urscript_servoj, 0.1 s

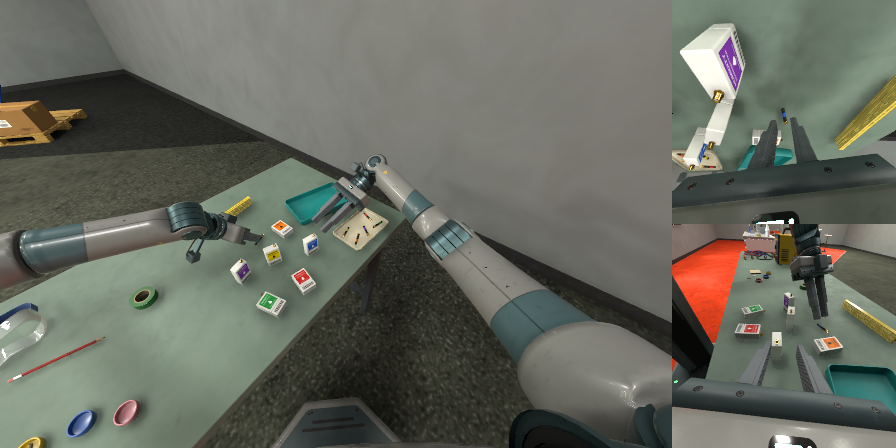R joints 59 12 -43 53 -77 99 -82, 652 8 91, -44 75 -49, 88 48 -7, 46. L joints 75 56 -93 116 -130 53 47, 652 237 45, 52 -25 -82, 42 91 0, 25. Torso joints 734. Camera 137 -5 611, 70 -5 -71, -7 -100 0
servoj([1.0307, 0.2073, -0.7580, 0.9174, -1.3361, 1.7291, -1.4335]) # right
rq_move(164) # right
servoj([1.3123, 0.9717, -1.6312, 2.0213, -2.2696, 0.9253, 0.8279]) # left
rq_move(205) # left
set_torso([0.734])

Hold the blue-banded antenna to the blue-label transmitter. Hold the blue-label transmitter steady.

servoj([1.0441, 0.1627, -0.7581, 0.7106, -1.3041, 1.8273, -1.6912]) # right
